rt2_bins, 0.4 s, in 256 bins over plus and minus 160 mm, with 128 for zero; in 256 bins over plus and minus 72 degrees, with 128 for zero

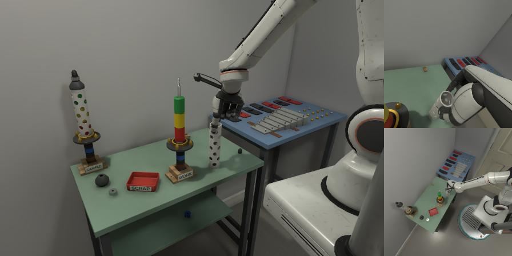R 584 118 917, 13 16 -98, 78 -63 0, 26, tips 21 33 177, 22 100 178, 9 62 105, -14 58 94, -30 56 85. Base. Camera -230 553 1330, 84 -34 -42, -38 -93 0

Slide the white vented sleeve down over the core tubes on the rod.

0 128 128 136 128 128 128 238 129 140 125 130 116 125 128 127 124 128 128 125 128 129 124 128 128 128
